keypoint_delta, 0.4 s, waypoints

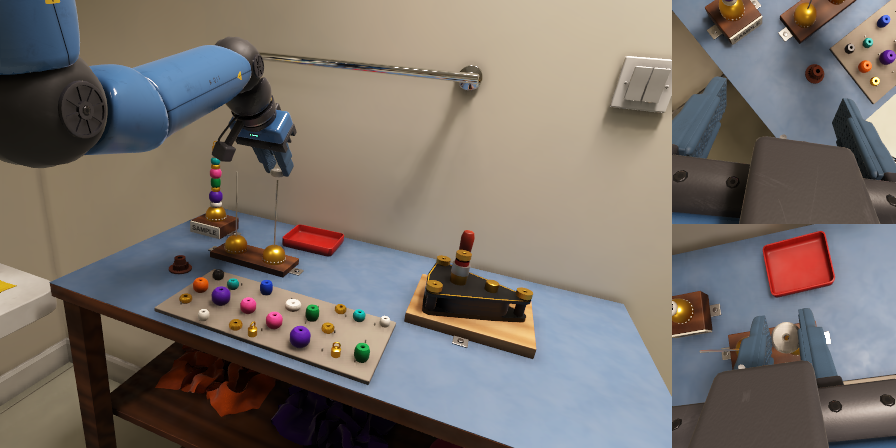R -89 190 771, 23 77 60, 93 0 -36, 26. L -390 160 759, 60 77 23, 36 0 -93, 94. Camera 399, 3 36 93, 100 -10 0

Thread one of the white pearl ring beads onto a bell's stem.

R500562499525500491477500510 L500500500
